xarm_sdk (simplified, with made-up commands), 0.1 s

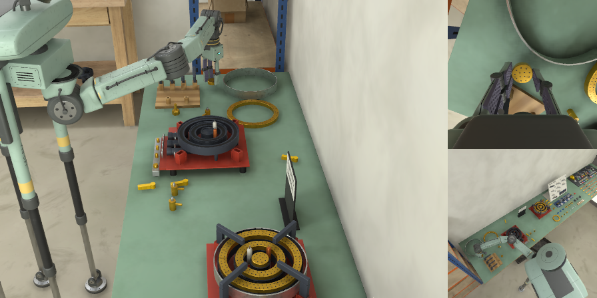R 585 518 50, 0 0 -100, 80 -61 0, 38. Base. Camera 1028 -1371 1005, -17 81 -56, 98 20 -1
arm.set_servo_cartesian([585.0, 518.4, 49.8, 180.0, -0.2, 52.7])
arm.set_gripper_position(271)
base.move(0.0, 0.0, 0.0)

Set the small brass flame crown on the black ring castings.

arm.set_servo_cartesian([593.3, 472.0, 95.8, 180.0, -0.2, 57.7])
arm.set_gripper_position(9)
